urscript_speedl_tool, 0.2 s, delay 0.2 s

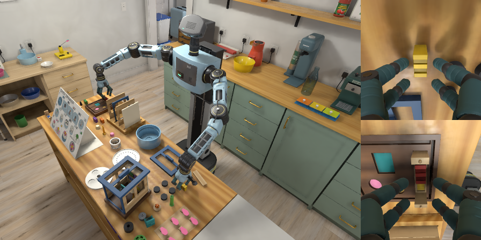R -552 1005 1512, 10 99 -10, 69 0 72, 34, tips 19 -25 131, 19 25 131, -19 25 131, -19 -25 131. L 44 1070 752, -10 99 10, -73 0 -68, 34, tips 19 25 131, 19 -25 131, -19 -25 131, -19 25 131. Base. Camera 1100, 2 63 77, 100 -4 0

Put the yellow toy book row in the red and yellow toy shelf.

speedl(in_tool([0.000, 0.000, 0.000, 0.00, 0.00, 0.00]), a=5) # right
rq_move(176) # right
set_thumb([0.000, 0.000, 0.000]) # right
set_index([0.000, 0.000, 0.000]) # right
set_middle([0.000, 0.000, 0.000]) # right
set_ring([0.000, 0.000, 0.000]) # right
speedl(in_tool([0.000, 0.000, 0.000, 0.00, 0.00, 0.00]), a=5) # left
rq_move(220) # left
set_thumb([0.000, 0.000, 0.000]) # left
set_index([0.000, 0.005, 0.001]) # left
set_middle([0.000, 0.000, 0.000]) # left
set_ring([0.000, 0.000, 0.000]) # left
set_base([0.000, 0.000, 0.00])
